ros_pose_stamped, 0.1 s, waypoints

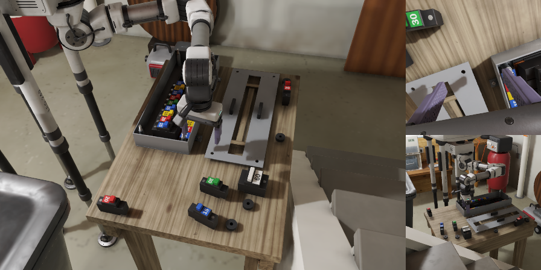R 635 -265 106, -1 1 -100, -95 30 1, 87. Base. Camera 711 -937 856, -7 67 -74, 100 7 -4
pose: {position: {x: 0.6347, y: -0.2648, z: 0.1063}, orientation: {x: -0.590, y: 0.808, z: 0.006, w: 0.001}}
gripper: {position: 0.0874}
base: {forward: 0.0000, left: 0.0000, turn_left: 0.000}

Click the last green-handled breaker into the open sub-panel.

pose: {position: {x: 0.6758, y: -0.3886, z: 0.1004}, orientation: {x: -0.565, y: 0.825, z: -0.002, w: 0.003}}
gripper: {position: 0.0904}
base: {forward: -0.0004, left: -0.0004, turn_left: 0.000}
